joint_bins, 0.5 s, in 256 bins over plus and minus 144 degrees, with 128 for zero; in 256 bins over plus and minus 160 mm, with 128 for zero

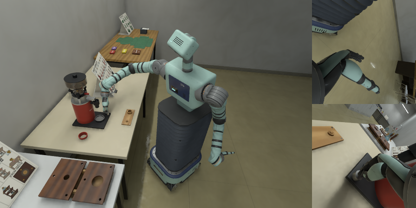R joints 20 70 -17 95 111 -64 -26, 479 -380 771, 0 0 -100, 64 77 0, 0, tips 11 45 99, 17 35 102, 3 43 104. L joints -26 -1 22 84 29 -132 -24, -130 396 583, -89 44 7, 31 49 82, 81, tips 13 10 103, 18 -89 104, 3 -90 105. Torso joints 187. Base. Camera 837 597 1633, -52 -59 -62, -77 63 5

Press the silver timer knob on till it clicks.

128 128 128 128 128 128 128 130 126 112 129 127 142 128 129 138 128 128 128 128 128 128 128 128 255 128 128 128 128 128 128 128 128 128 128 128 128 128
